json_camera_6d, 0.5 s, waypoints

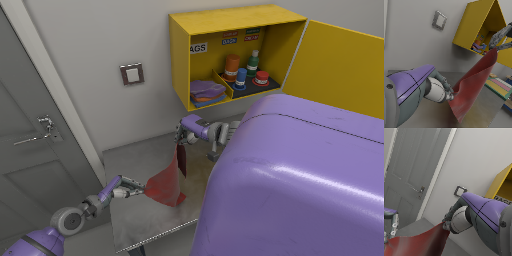R -41 38 650, -48 48 73, -57 -81 16, 0, tips 15 40 125, 22 50 125, 6 49 125, -13 47 122. L -180 214 704, 82 27 51, 13 78 -62, 0, tips 17 -43 125, 22 -55 127, 4 -48 126, -13 -47 121. Base. Camera 824, 2 -71 -70
{"right": {"position": [-0.041, 0.038, 0.650], "rotation": [-0.666, 0.342, -0.662, -0.570, -0.806, 0.157], "gripper": 0.000, "thumb": [0.015, 0.040, 0.125], "index": [0.022, 0.050, 0.125], "middle": [0.006, 0.049, 0.125], "ring": [-0.013, 0.047, 0.122]}, "left": {"position": [-0.180, 0.214, 0.704], "rotation": [0.560, -0.571, -0.600, 0.126, 0.775, -0.619], "gripper": 0.000, "thumb": [0.017, -0.043, 0.125], "index": [0.022, -0.055, 0.127], "middle": [0.004, -0.048, 0.126], "ring": [-0.013, -0.047, 0.121]}, "base": [0.000, 0.000, 0.000]}

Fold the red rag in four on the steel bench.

{"right": {"position": [-0.043, 0.046, 0.663], "rotation": [-0.708, 0.292, -0.643, -0.513, -0.839, 0.184], "gripper": 0.000, "thumb": [0.021, 0.079, 0.101], "index": [0.018, 0.024, 0.111], "middle": [0.005, 0.037, 0.118], "ring": [-0.013, 0.048, 0.122]}, "left": {"position": [-0.215, 0.195, 0.686], "rotation": [0.710, -0.505, -0.490, 0.208, 0.816, -0.539], "gripper": 0.000, "thumb": [0.021, -0.084, 0.101], "index": [0.019, -0.028, 0.113], "middle": [0.005, -0.035, 0.118], "ring": [-0.013, -0.047, 0.121]}, "base": [0.000, 0.000, 0.000]}
